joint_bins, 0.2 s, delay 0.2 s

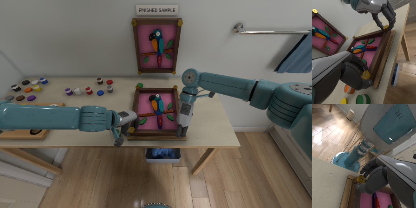R joints 85 22 -94 71 116 -89 -112, 450 -113 62, 0 1 -100, -93 37 0, 30, tips 15 25 124, 24 70 125, 6 69 125. L joints 86 45 -105 122 35 -55 63, 448 108 62, -1 1 -100, -84 54 1, 31, tips 15 -24 125, 24 -69 125, 7 -70 125. Torso joints 262. Base. Head 0 49. Camera 165 0 554, 66 0 -75, 0 -100 0

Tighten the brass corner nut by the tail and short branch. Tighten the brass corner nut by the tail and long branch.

134 114 117 136 103 110 71 78 128 128 128 128 128 128 128 128 128 116 99 143 114 135 60 193 82 128 128 128 128 128 128 128 128 128 128 128 128 128 128 128
